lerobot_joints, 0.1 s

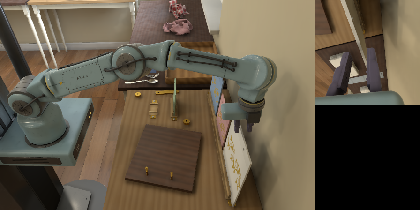R joints 3 63 -26 34 -6 98 42, 767 -123 274, 9 -1 -100, 100 1 9, 25. Torso joints 582. Base. Camera 544 -650 819, -6 75 -65, 100 4 -4
{"j1.pos": 3.2, "j2.pos": 62.6, "j3.pos": -26.0, "j4.pos": 33.9, "j5.pos": -5.7, "j6.pos": 97.5, "j7.pos": 42.5, "grip.pos": 35, "t1.pos": 582.2, "forward.pos": 0.0, "left.pos": 0.0, "turn_left.pos": 0.0}

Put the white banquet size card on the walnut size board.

{"j1.pos": 3.3, "j2.pos": 62.7, "j3.pos": -26.0, "j4.pos": 33.6, "j5.pos": -5.7, "j6.pos": 97.6, "j7.pos": 42.5, "grip.pos": 35, "t1.pos": 582.2, "forward.pos": 0.0, "left.pos": 0.0, "turn_left.pos": 0.0}
